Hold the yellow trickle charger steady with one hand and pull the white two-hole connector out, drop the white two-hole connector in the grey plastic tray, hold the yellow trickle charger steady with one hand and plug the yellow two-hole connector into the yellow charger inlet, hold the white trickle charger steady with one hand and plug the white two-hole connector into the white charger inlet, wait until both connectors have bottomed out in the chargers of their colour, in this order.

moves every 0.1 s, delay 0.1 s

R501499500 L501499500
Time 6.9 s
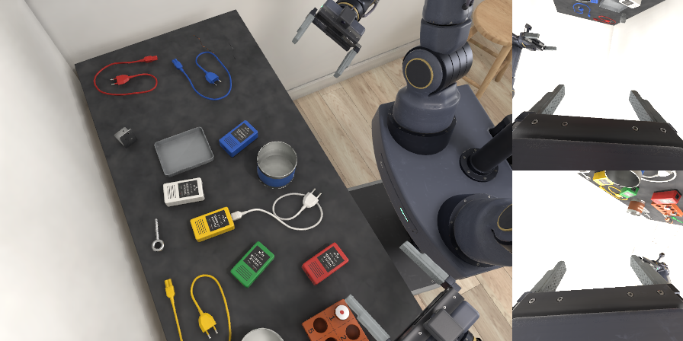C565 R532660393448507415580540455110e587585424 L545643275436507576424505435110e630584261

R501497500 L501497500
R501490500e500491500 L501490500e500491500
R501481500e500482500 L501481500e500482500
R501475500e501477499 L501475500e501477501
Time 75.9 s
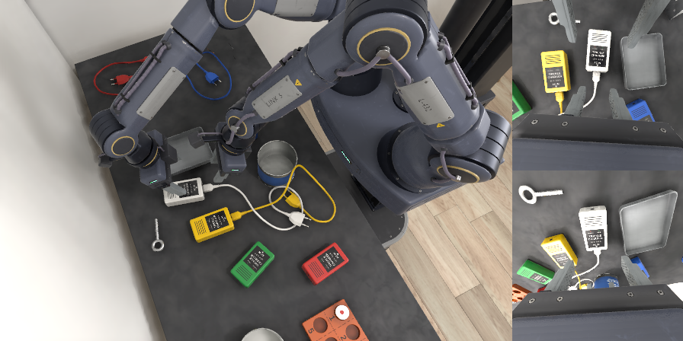C565 R454699339533594507480500598080e486610383 L476701343465593493480500598040e539583340

L512485503e513489497
L506493501e505495498
Le501499499
hold
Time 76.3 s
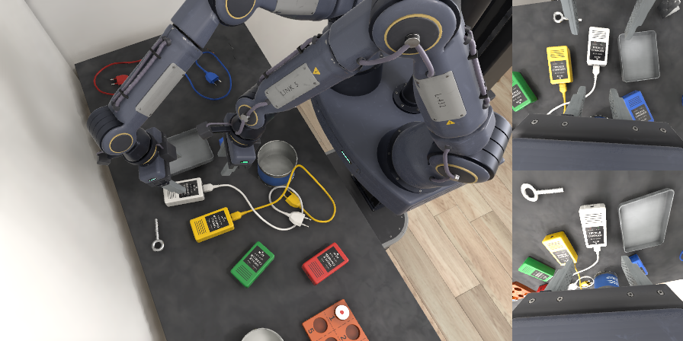C565 R454697339533594507480500598080e487609384 L480696344465593493480500598040e545577339

hold
hold
hold
hold
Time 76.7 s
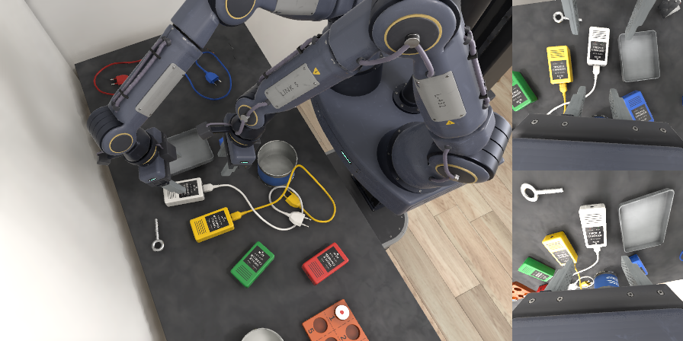C565 R454697339533594507480500598080e487609384 L480696344465593493480500598040e545577339

hold
hold
hold
hold
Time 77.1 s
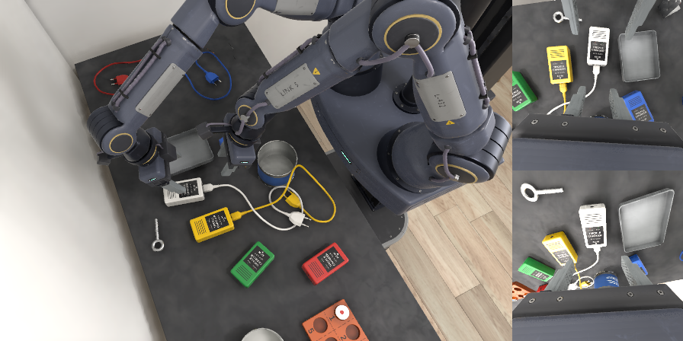C565 R454697339533594507480500598080e487609384 L480696344465593493480500598040e545577339

hold
hold
hold
hold
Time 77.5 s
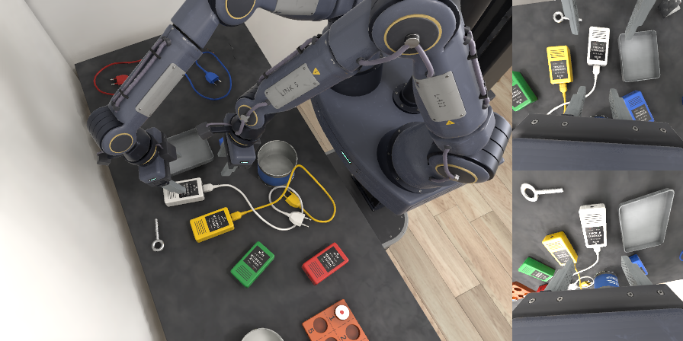C565 R454697339533594507480500598080e487609384 L480696344465593493480500598040e545577339

hold
hold
hold
hold
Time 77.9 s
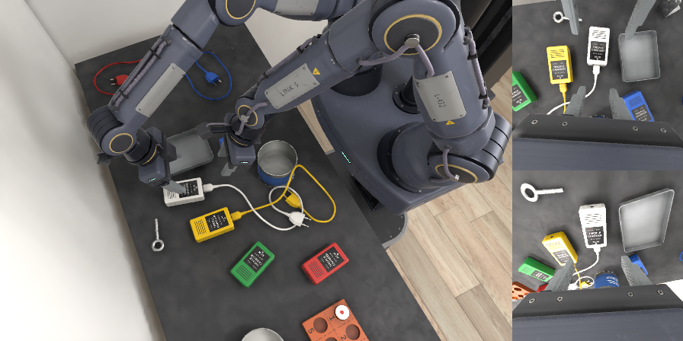C565 R454697339533594507480500598080e487609384 L480696344465593493480500598040e545577339

done
